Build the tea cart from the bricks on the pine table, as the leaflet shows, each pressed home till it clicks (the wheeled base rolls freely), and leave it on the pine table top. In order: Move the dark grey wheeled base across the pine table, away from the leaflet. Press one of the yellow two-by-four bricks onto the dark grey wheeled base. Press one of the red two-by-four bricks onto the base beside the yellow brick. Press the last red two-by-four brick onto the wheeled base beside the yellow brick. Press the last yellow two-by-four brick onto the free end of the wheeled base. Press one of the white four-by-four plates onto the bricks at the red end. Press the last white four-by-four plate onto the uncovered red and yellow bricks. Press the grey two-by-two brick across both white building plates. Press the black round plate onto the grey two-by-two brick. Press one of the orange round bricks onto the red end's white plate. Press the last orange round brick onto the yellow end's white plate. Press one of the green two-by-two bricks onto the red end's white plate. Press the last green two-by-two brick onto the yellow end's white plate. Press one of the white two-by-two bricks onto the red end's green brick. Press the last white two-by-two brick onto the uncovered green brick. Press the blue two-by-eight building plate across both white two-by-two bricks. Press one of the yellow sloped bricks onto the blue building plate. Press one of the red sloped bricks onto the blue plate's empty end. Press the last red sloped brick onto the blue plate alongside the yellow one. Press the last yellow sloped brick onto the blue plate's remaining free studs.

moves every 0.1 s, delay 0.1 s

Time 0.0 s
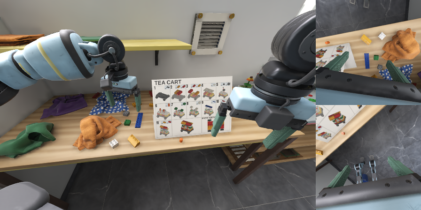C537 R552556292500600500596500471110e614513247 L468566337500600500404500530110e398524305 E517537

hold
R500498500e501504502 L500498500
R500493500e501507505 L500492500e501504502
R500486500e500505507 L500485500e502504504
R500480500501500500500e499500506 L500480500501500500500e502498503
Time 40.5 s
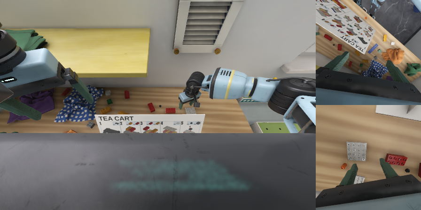C557 R541643342500600500405500468066e603561298 L442556286500600500408500461110e368520271 E500557

R450506490500523500500
R467503493500519500500
R484501497500512500500
hold
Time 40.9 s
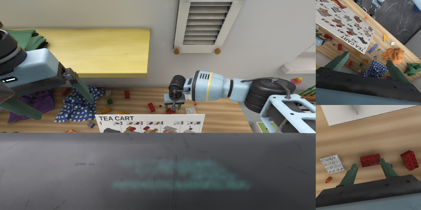C557 R523645339500600500400500498066e588566304 L442556286500600500408500461110e369520271 E500557

hold
R500500500
hold
hold
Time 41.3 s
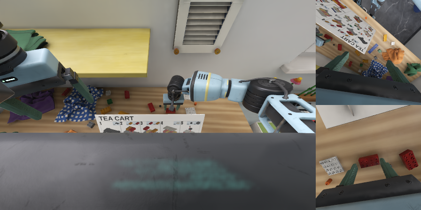C557 R522645338500600500400500500066e587566304 L442556286500600500408500461110e369520271 E500557

hold
R500504502501499500496
R499508504
R498508502
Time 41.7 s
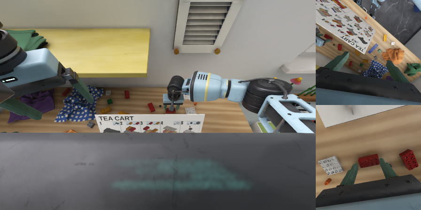C557 R522646339500600500400500499062e587567304 L442556287500600500408500461110e368520271 E500557

R499505501
R500505500
R500506500
R500505500
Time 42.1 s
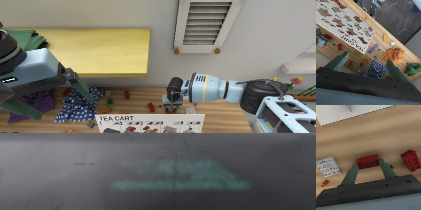C557 R522649339500600500400500499062e585568304 L442556286500600500408500461110e368520271 E500557

hold
hold
R500501500500500500480
hold
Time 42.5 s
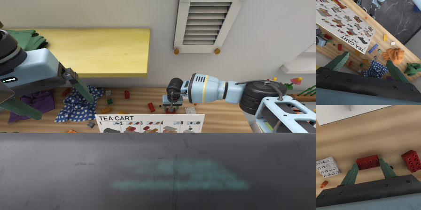C557 R522649340500600500400500499062e585569304 L442556287500600500408500461110e368520271 E500557

hold
hold
R503498500
R507491499
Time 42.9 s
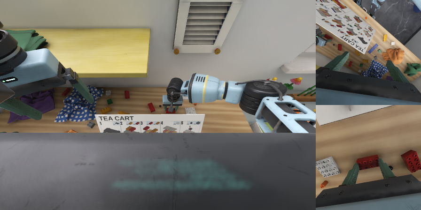C557 R522649340500600500400500499057e585569304 L442556286500600500408500461110e369520271 E500557

R521484498500495500500
R541483497500487500500
R557485495500480500500
R563488494499475500500
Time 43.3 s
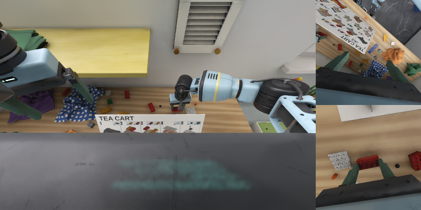C557 R534643338500600501401500487057e595565302 L442556286500600500408500461110e369520271 E500557

R564489494499472500500e548481476
R563490493500472500500e545482472
R560490484500472500500e544483467
R554489471500471500500
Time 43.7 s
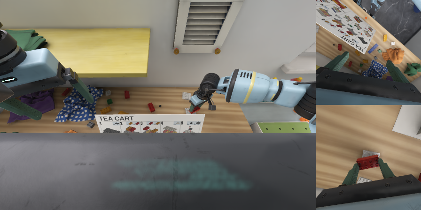C557 R561638335500600501414500449057e616557291 L442556286500600500408500461110e369520271 E500557

R545490457500471500500
R534490447500471500500
R526490441499472499500
R522490440499472499500
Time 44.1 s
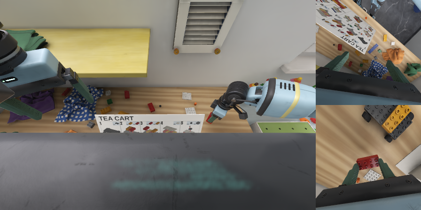C557 R579634316499600501444501417057e633551272 L442556287500600500408500461110e368520271 E500557

R521492441499472500500
R522495442499471500500
R519501453500474500500
R513509471500478500500
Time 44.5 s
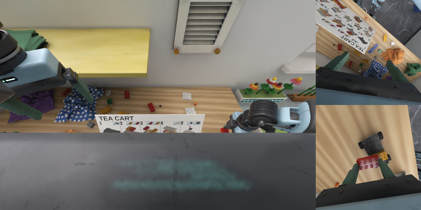C557 R588631291500600501482501402057e644548248 L442556287500600500408500461110e368520271 E500557

R508511487499485500500
R504506496
R501501500500499500500
hold
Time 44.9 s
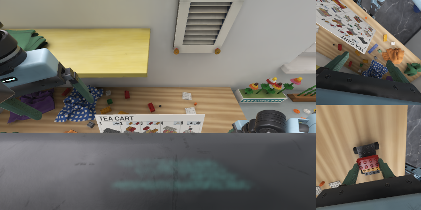C557 R591634285500600500500500400057e646547240 L442556286500600500408500461110e368520271 E500557

hold
hold
hold
hold
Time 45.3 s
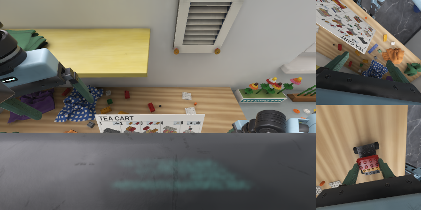C557 R591634285499600500500500400057e646547240 L442556287500600500408500461110e368520271 E500557

hold
hold
R500503500
R501507500
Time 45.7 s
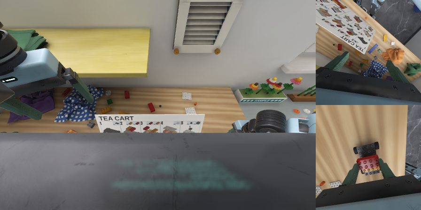C557 R591634285499600500500500400057e646547240 L442556287500600500408500461110e368520271 E500557

R501511500
R500514499
R499511500
R499507500
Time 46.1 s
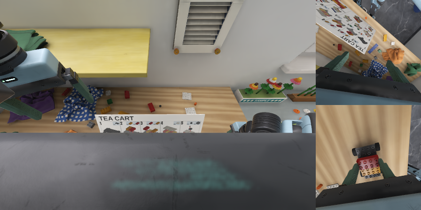C557 R591639285499600500500500400057e645548242 L442556286500600500408500461110e368520271 E500557

R499504500
R499505500
R500506500
R501509500
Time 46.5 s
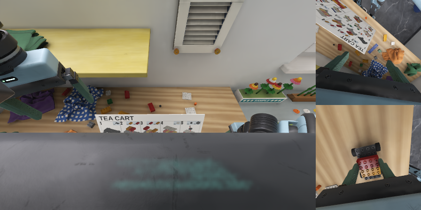C557 R591640285499600500500500400057e645549243 L442556287500600500408500461110e369520271 E500557

R501511500
R502514500499500500500
hold
R503513500
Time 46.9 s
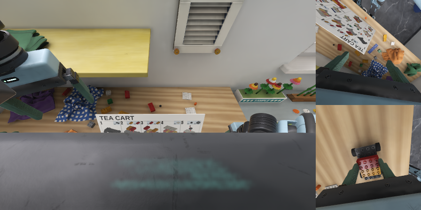C557 R591640286499600500500500400057e645549244 L443557287500600500408500461110e369520272 E500557

R503510500
R503506500500500500500
R502505500
hold
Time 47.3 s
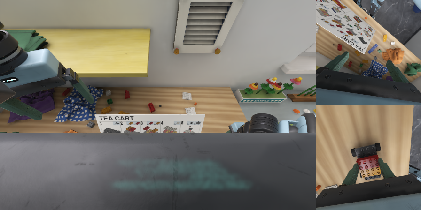C557 R591640285499600500500500400057e645549243 L442556286500600500408500461110e369520271 E500557

hold
hold
R501501500
R501498500
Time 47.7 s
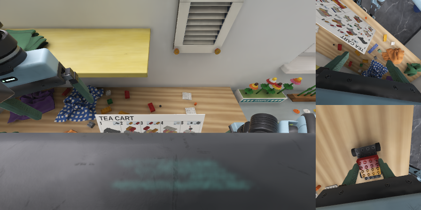C557 R591640285499600500500500400057e645549243 L442556287500600500408500461110e369520271 E500557

R500497500
R499498500
hold
R500502500
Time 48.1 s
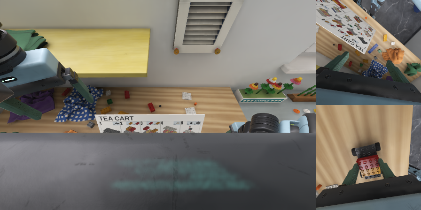C557 R591640285499600500500500400057e645549243 L442556286500600500408500461110e369520271 E500557

R500504500
R500505500
R500506500
R500507500
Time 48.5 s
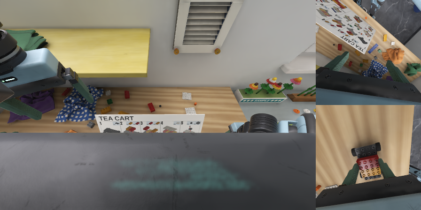C557 R591641285499600500500500400057e645549243 L442556287500600500408500461110e369520271 E500557

R501510500
R502512500499500500500e499501507
R502511500
hold
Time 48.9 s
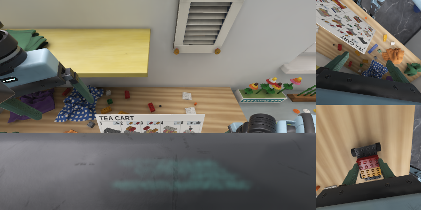C557 R591641285499600500500500400057e645549244 L442556286500600500408500461110e369520271 E500557

R502506500
R502502500500500500500
R501501500
hold
